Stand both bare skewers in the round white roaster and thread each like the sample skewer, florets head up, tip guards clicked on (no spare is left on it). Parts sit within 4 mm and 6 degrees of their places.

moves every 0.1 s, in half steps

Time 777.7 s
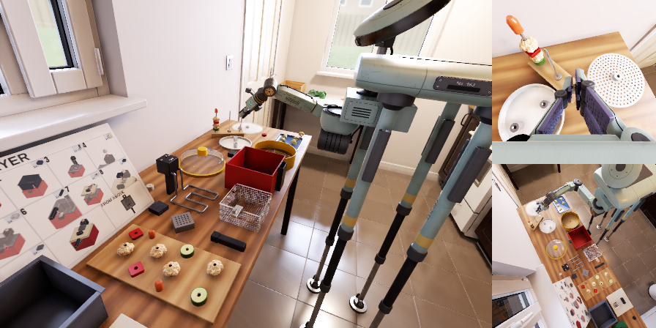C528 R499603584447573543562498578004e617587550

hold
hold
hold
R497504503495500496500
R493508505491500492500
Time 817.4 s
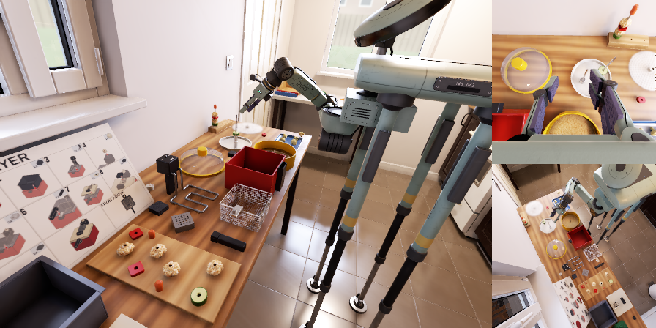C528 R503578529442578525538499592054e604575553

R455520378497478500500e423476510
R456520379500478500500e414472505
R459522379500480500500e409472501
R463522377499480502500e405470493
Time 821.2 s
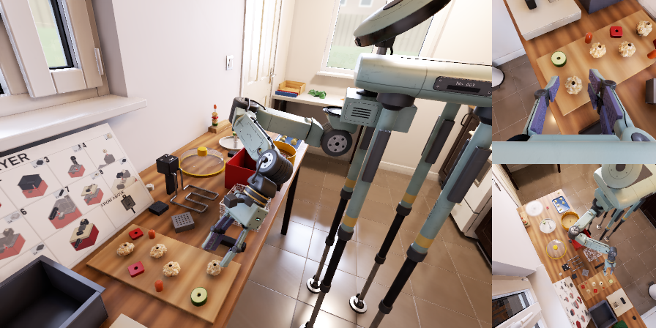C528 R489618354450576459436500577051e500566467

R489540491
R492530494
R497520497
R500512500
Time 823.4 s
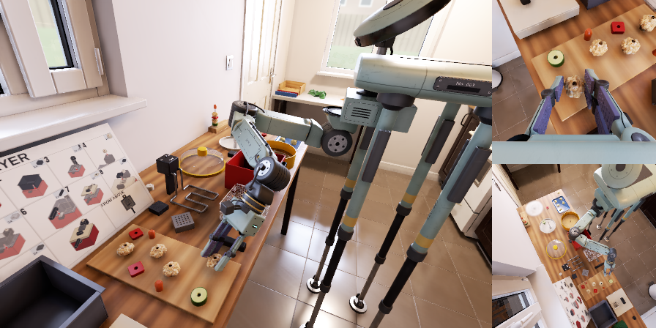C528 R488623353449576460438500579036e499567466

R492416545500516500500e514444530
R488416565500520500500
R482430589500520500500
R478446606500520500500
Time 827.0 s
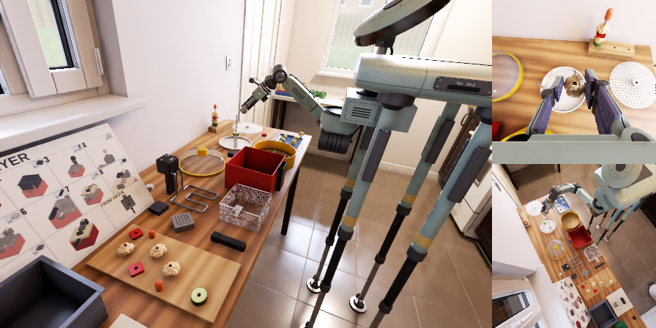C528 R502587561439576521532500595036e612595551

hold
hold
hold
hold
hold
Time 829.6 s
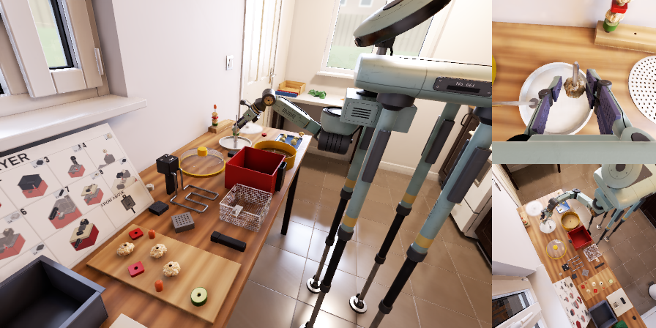C528 R493615564438576521532500595046e610612548

hold
hold
hold
R510490498
R521478494
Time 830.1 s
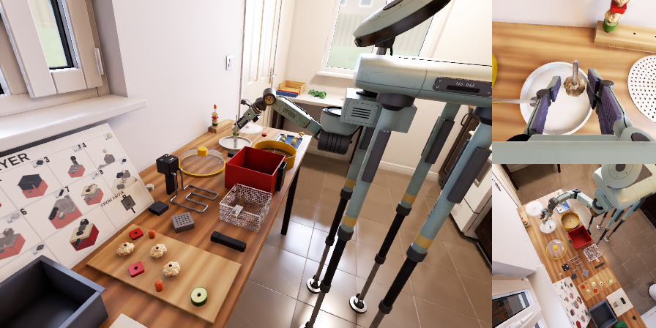C528 R494615564438576521532500595046e610612548

R537460486
R552446478
R557434464
R553430448498498499500
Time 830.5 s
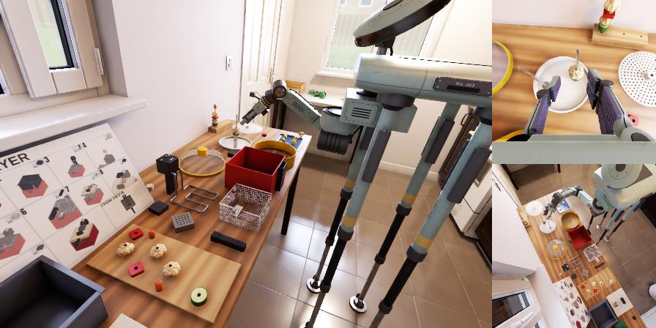C528 R505601557438576521532499595046e617607547

R532440423500492497500e511456506
R510454402501486496500e493450512
R485470388499484494500e465454521
R466486383499484494500e443456526
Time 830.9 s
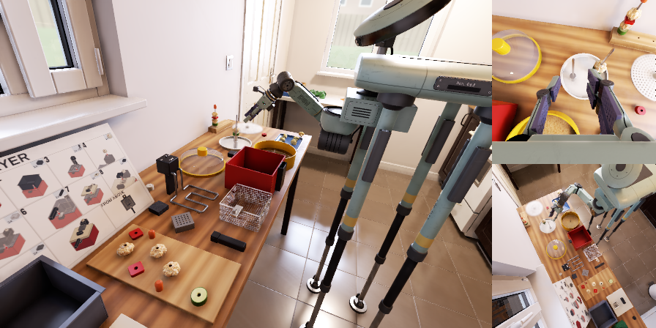C528 R506592536439577516523498597046e615598549

R455494378499482494500e429454527
R455496378498482496500e416452522
R455498381498484496500e406450517
R453500380501484496500e398450515
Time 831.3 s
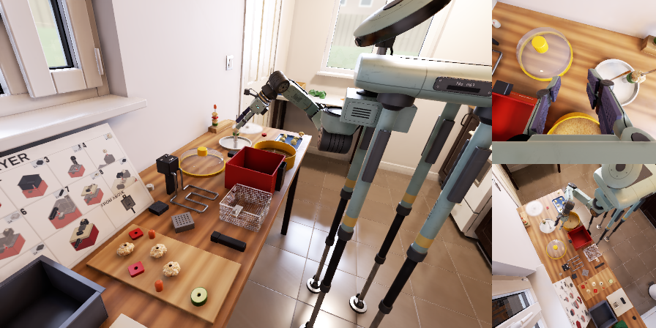C528 R497592509440580509511497599046e598587554

R453500380501484496500e390448506
R455500384500484497500e389450495
R454500383498484496500e385450486
R453502380498482496500e382448474
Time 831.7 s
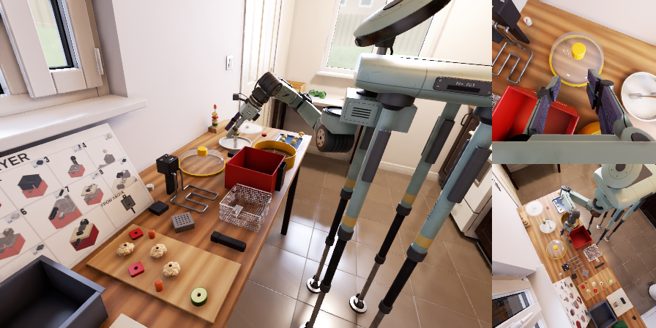C528 R488592487442581503501496600046e572574553

R455504381500482497500
R457504385500484497500
R455506381501484496500
R452508381501482496500
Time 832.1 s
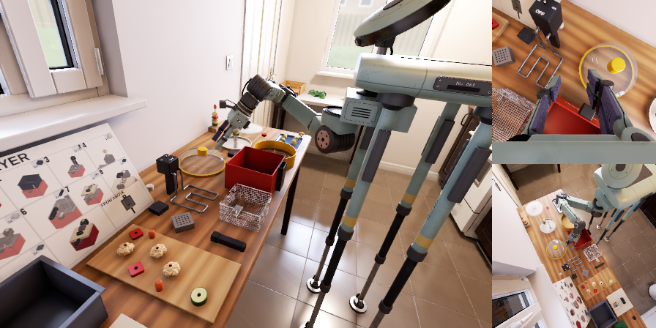C528 R477593457446584496487496599046e546565542

R454508383500482497500e402474431
R457508385498484496500e411476425
R457508385498484496500
R454512385500482497500
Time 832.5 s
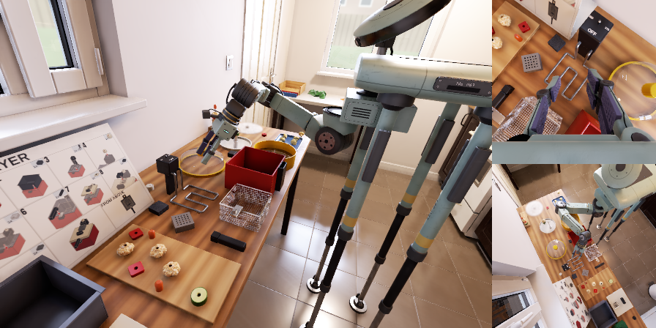C528 R469594434449586491476496597046e525560525

R452514384500482497500
R452514384500482497500e433500407
R454516383500482497500e442500404
R454518383500484497500e447506400
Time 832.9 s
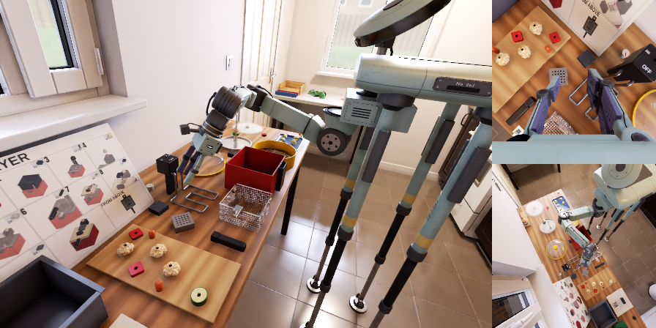C528 R458598405454587484462497592046e510560504

R455520387500486497500e454512401
R455524384500486497500e459516395
R455528384500484497500e466522393
R457534388500484497500e475526397
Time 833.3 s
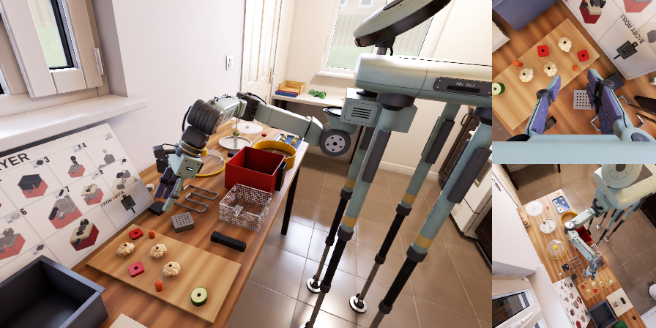C528 R450604380459589480452497588046e502563480

R461538396498484496500e483528404
R465540400498482496500e489530406
R471542418500484497500e494530418
R477540433500486500500e499526432
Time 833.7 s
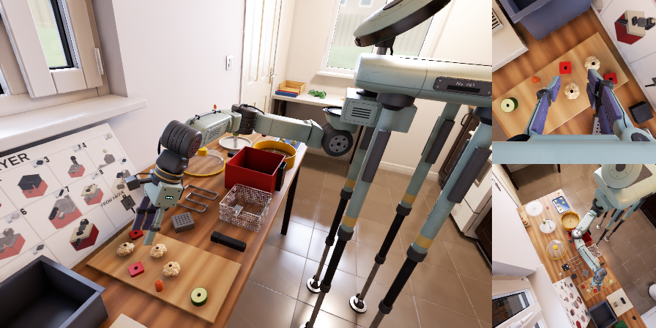C528 R444612359465591476441499581046e499569458

R484532453500490500500
R490522471
R493512487497498500500
R495508493
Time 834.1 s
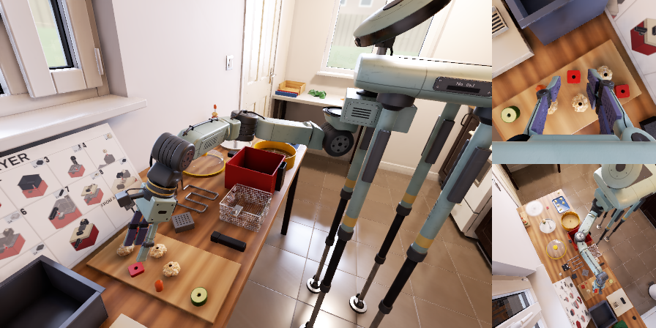C528 R442616353466591474438500579046e500572450

hold
hold
hold
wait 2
R498508499501500498497
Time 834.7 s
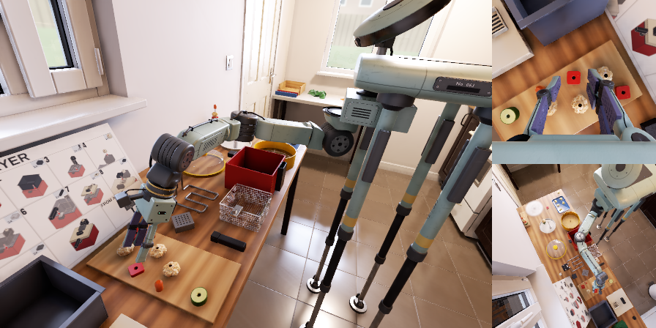C528 R442617353466590474438500579046e500572450

R495518496
R491534492
R486542491
R491540492
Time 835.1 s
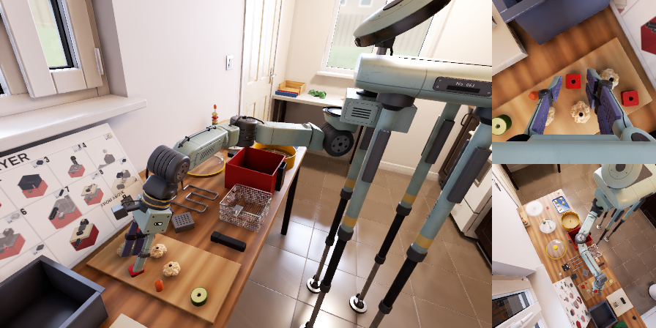C528 R440624351467591474438500579043e500576448

R493530492
R495518496
R498512499
hold
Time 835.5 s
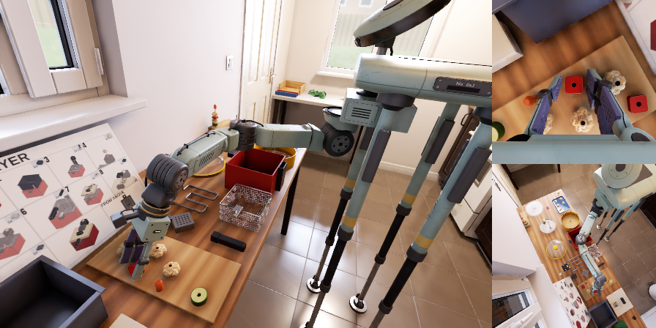C528 R439628350467591474438500579043e500579446

hold
hold
R499500502499502502485
hold
R500500500500500500500
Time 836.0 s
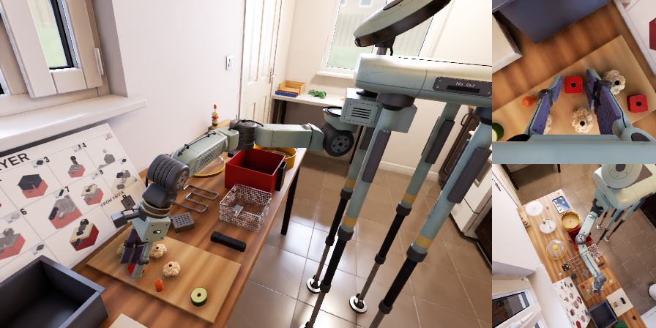C528 R439628350466590474439500579039e500579447

hold
hold
hold
hold
hold
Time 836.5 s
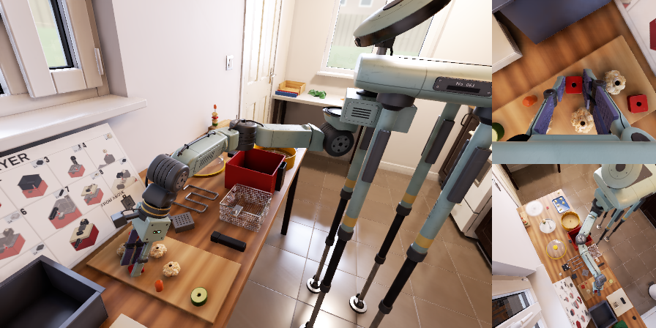C528 R439628350466590474439500579030e500579447

R500486503500504500500
R502470507500510500500e502474501
R504446514500518500500
R507430523500528500500
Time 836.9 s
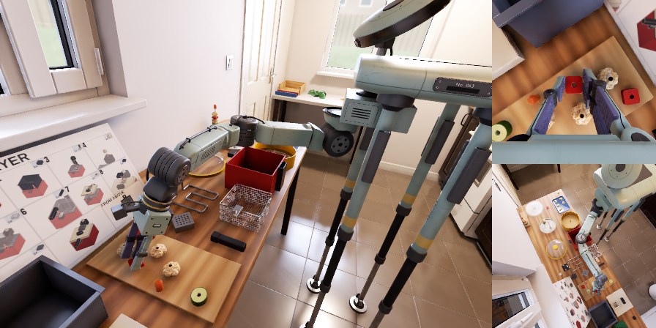C528 R439624351465590476443500582030e500574447

R510424539500534500500
R514430553501536498500
R516436572501538498500e503450544
R523446586500538500500
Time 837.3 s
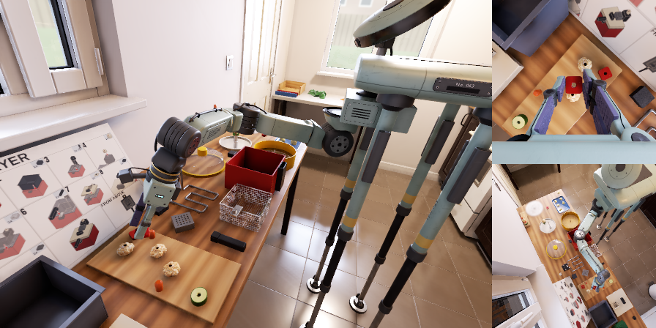C528 R442606363460590487469500595030e501564454

R527460604500538500500
R529472614501536498500
R531478618501536498500e512474587
R533480622501538498500e519470588
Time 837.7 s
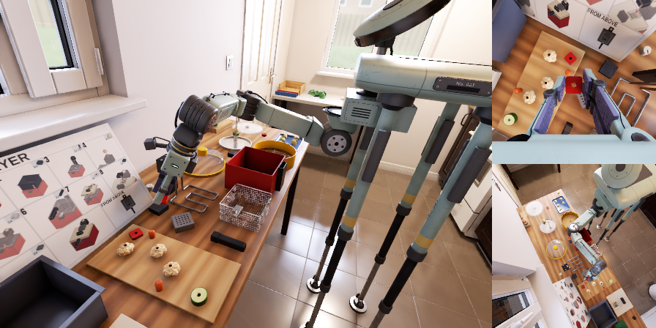C528 R448599387457590498496500600030e502558473

R533480625501540498500e523476589
R533482625501540498500e527480584
R531482620503538497500e531482582
R532482619501538496500e534484576
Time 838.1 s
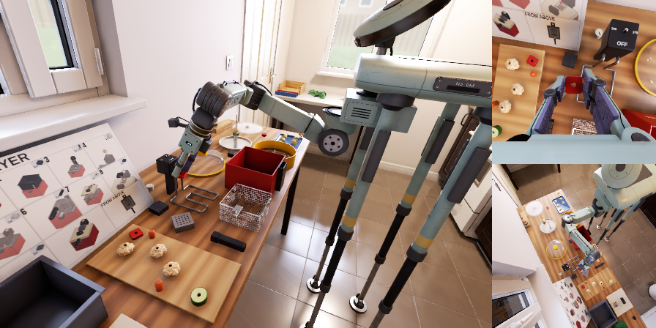C528 R455594413458590511525500597030e508553492

R531482620501538498500e539484578
R531482620501538498500e544486576
R532482616501538498500e544488569
R531482615501538498500e547490566
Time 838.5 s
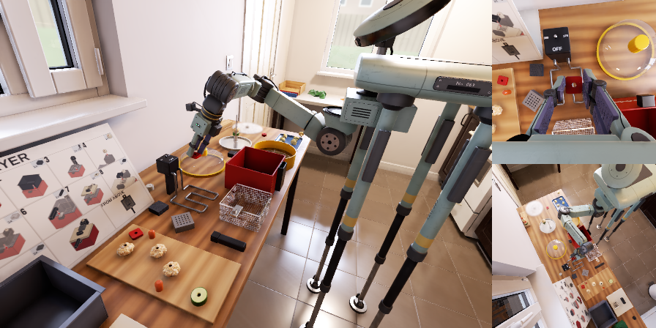C528 R461590439463590522551500586030e516550508

R531482618501540498500e552490566
R531484618501540498500e555492563
R532484613500538497500e556494558
R531482610500538497500e557496554
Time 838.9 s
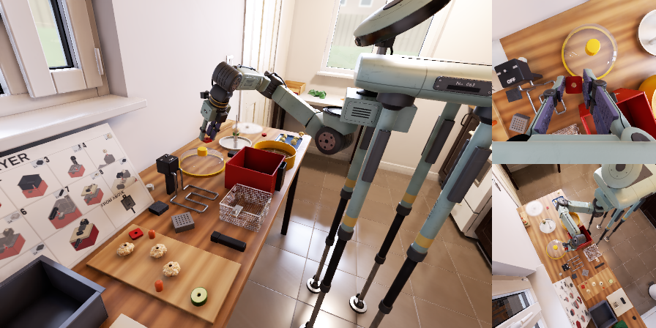C528 R467587461470590530571500570030e528549523

R531482610501538498500e559496551
R530484612501538498500e563488543
R530484612501538498500e576468536
R528484608500538500500e574468529
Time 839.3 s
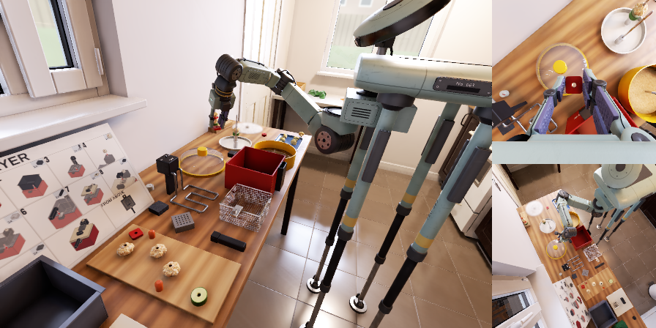C528 R474583489481591538590500544030e543545533

R532484613502538501500e566486530
R532488619501536498500e562500532
R532494619501536498500e560502528
R532498619500538500500e557506525
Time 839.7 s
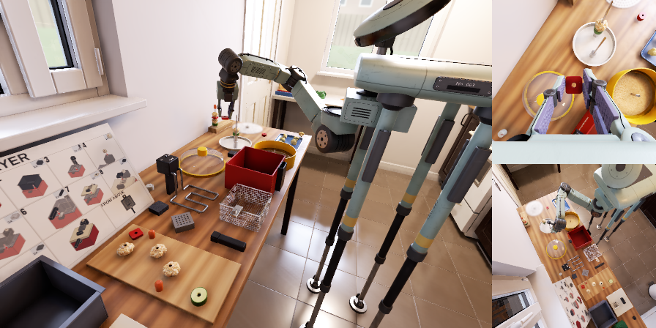C528 R481580515493591542599500517030e557544540

R530504609502530501500e551510523
R530510606503522500500e550512520
R528514605501512498500e552518522
R528520602e552522522
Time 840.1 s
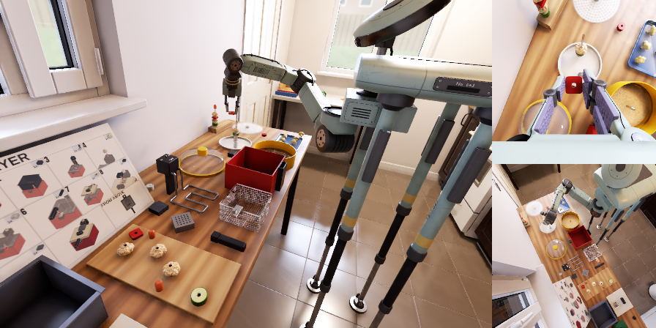C528 R487582539501591542600500499030e569547545

R524524591e547520518
R520524580502500501500
R513518557
R509514536
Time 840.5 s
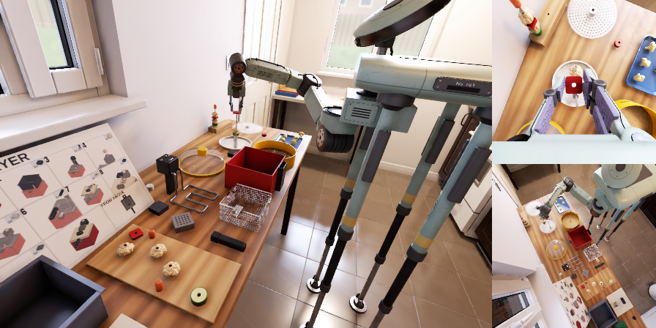C528 R492587556501591542600500499030e577552549

R505506519
R502504510
hold
hold
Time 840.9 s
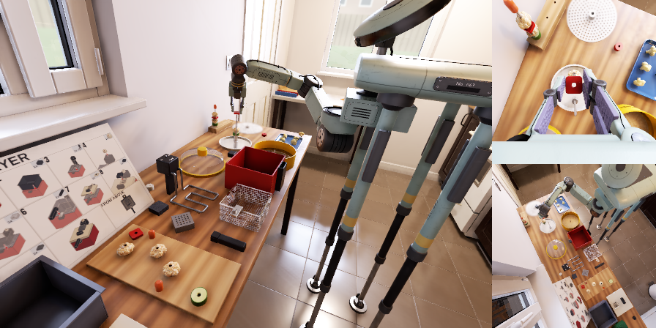C528 R492588559500590543600500499030e578553549

hold
hold
hold
R500500513
R501502524
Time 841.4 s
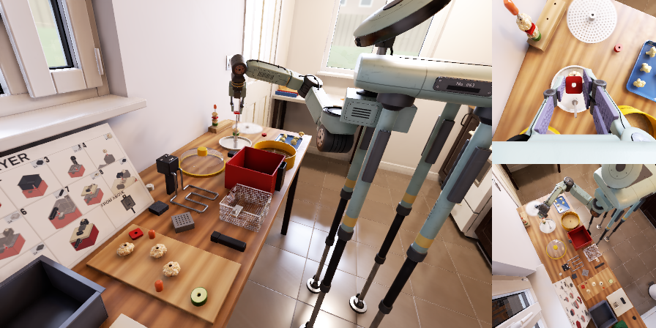C528 R492588561500590543600500499030e579553549

R501510527
R501518521
R500526513
R501534506e505510504
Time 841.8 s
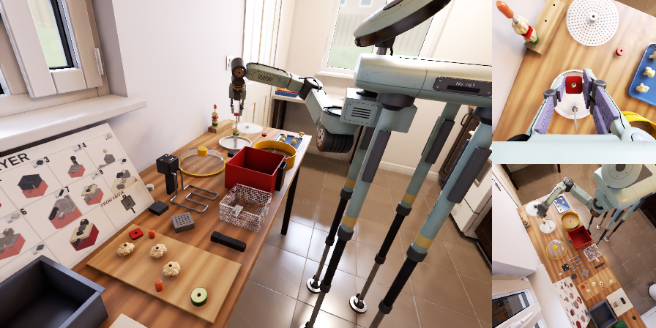C528 R492593565500590543600500499030e579556550

R500550500e506516505
R498560499
R500562500
R500552500
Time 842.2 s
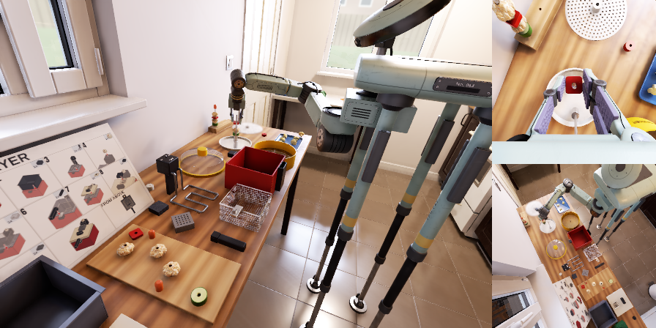C528 R492605565501590543600500499030e580561552

R501534498
R500518500
R500508500
hold
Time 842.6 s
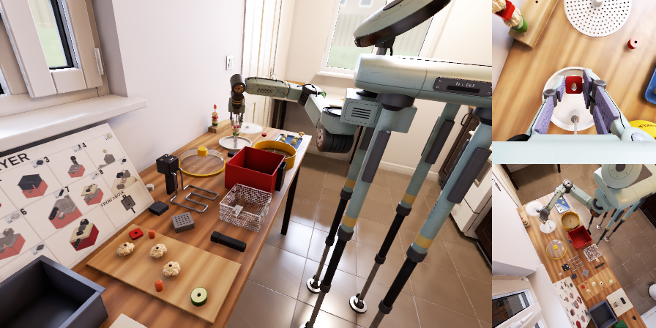C528 R492609565500590543600500499030e581564552

hold
R500500500500500500509
hold
hold
hold
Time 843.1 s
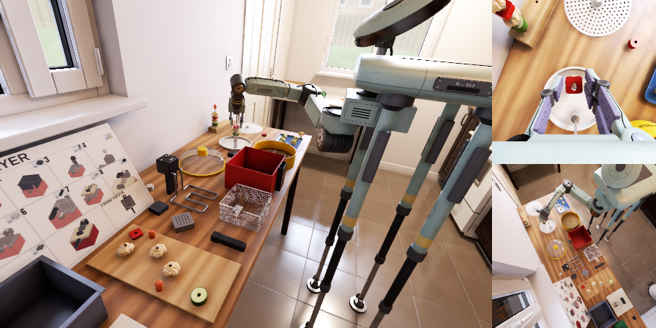C528 R492609565500590543600500499038e581564552

hold
hold
R499488494
R500472484
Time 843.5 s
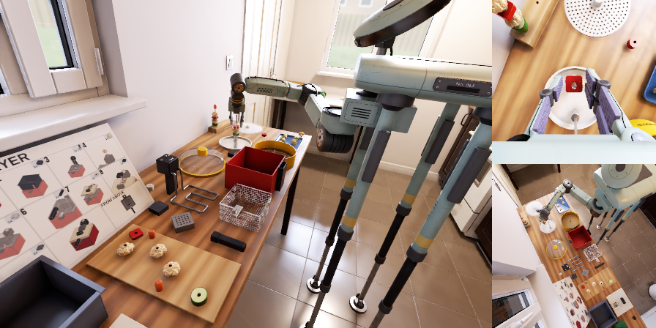C528 R492608564500590543600500499040e581563552

R500450472e493468492
R499430460e489458488
R496420445e481454485
R494422431500498500514e475456483
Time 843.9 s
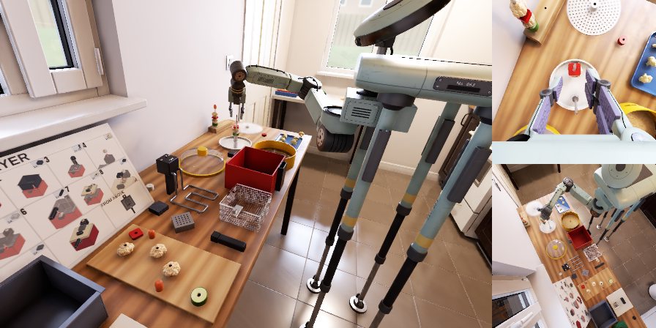C528 R492594556500590543600500499040e578555550

R490436423500490500500e477464484
R486452416502482501500e477474487
R481474412502474504500e479486491
R477490404502466504500e479494494
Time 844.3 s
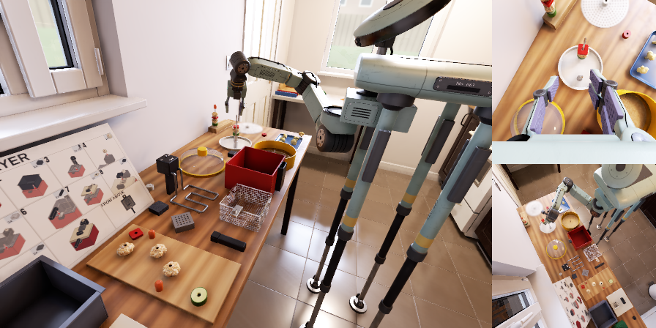C528 R489583538493590544599502512054e574549547

R475504395502464504500e471498495
R471512386502464504500e459500493
R471514384501462506500e453500488
R471514384501462506500e450500485
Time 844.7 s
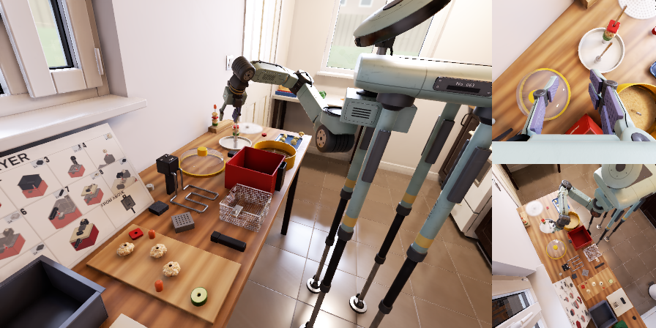C528 R483585510476588541591505542054e565549545

R473514388502464504500e445496482
R472514385503464505500
R473514388502464507500
R473514391501464506500
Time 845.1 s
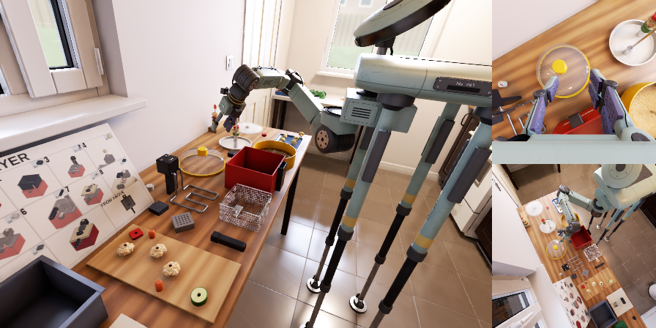C528 R477588485462586534575507565054e552548539

R474514392501462506500e441500468
R473514391501462506500e442496463
R473514393502464504500e442498461
R475514395502464504500e442502458
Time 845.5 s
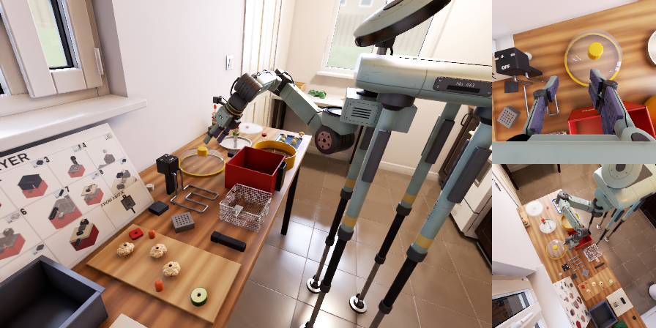C528 R472591461451584524554508584054e539547531

R475514395501462506500e444506457
R475512397502462507500e437526460
R475514397502462507500e432544457
R475516397501464506500
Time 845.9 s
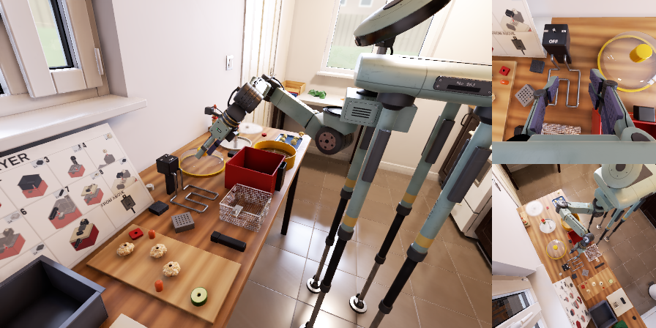C528 R467594438443581510528508596054e524552520

R475514400501464506500
R477514399502464507500
R475516397502464507500
R473518391501464506500e459512439
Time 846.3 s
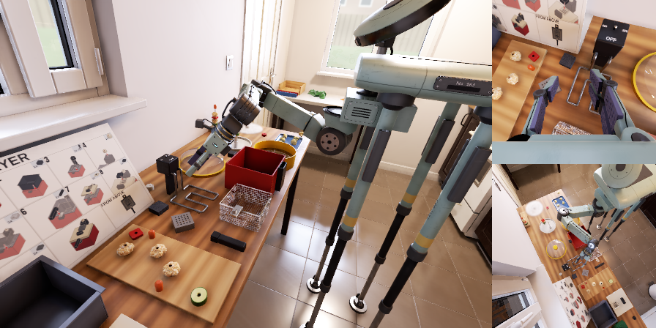C528 R462598415439579495501507600054e514556509

R474522383502464504500e460512434
R474526386503464505500e462518433
R474530389502462507500e465528438
R475530397501464506500e472528446
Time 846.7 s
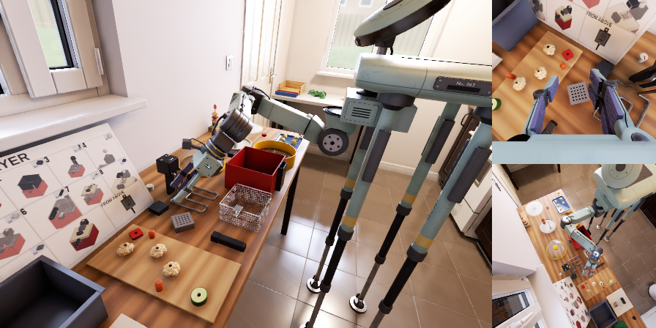C528 R457604390439577480474504596054e506560493

R477534404501462506500e476530450
R481536412501464506500e480534458
R482538426501468506500e483534463
R484534438501472506500e488526470
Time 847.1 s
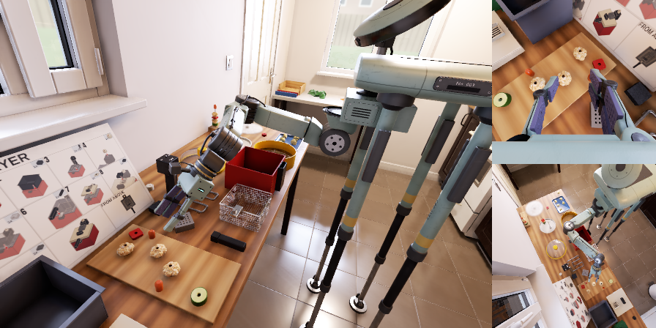C528 R453612371443575466450501587054e501566482

R488526457500478503500
R493518471500486503500
R494512485500492503500
R496506492
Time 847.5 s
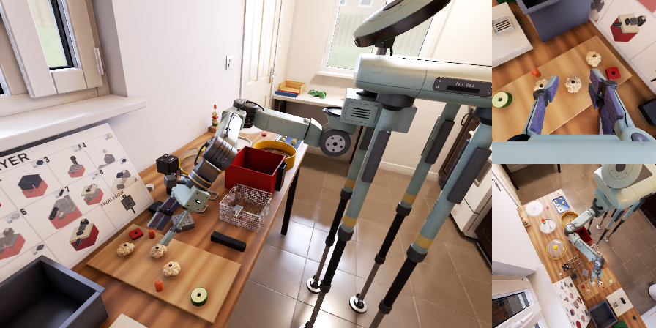C528 R452615365446574461442500581054e500569478

R497502497
hold
hold
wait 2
R498508499500500500497
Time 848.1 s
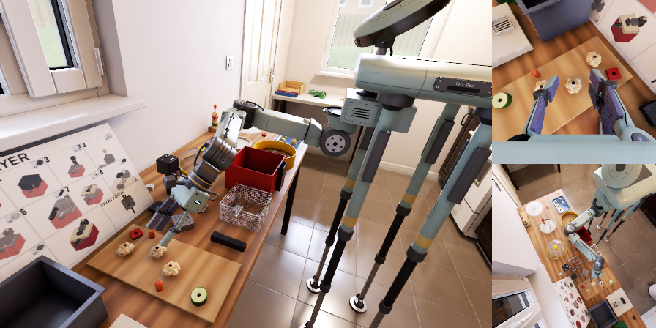C528 R452616365445574461442500581054e500570478

R495518496
R492532494
R489542491
R489542491
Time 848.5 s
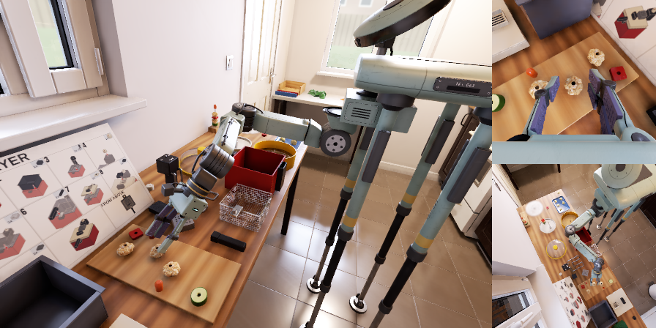C528 R450622364445574461442500581051e499574476

R492532494
R497518497
R500510500
R500506500
